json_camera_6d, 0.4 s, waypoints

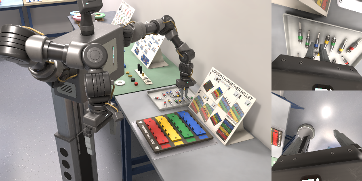R -109 163 1031, 1 87 49, -52 42 -74, 110. L 322 32 2114, 1 87 49, -95 16 -27, 19. Base. Camera 1107, -1 -87 -49
{"right": {"position": [-0.109, 0.163, 1.031], "rotation": [0.855, 0.245, -0.458, -0.519, 0.424, -0.742], "gripper": 0.110}, "left": {"position": [0.322, 0.032, 2.114], "rotation": [0.316, 0.462, -0.829, -0.949, 0.162, -0.271], "gripper": 0.019}, "base": [0.000, 0.000, 0.000]}

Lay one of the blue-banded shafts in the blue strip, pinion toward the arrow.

{"right": {"position": [-0.109, 0.163, 1.031], "rotation": [0.855, 0.245, -0.458, -0.519, 0.424, -0.742], "gripper": 0.110}, "left": {"position": [0.322, 0.048, 2.123], "rotation": [0.353, 0.454, -0.818, -0.936, 0.180, -0.303], "gripper": 0.024}, "base": [0.000, 0.000, 0.001]}
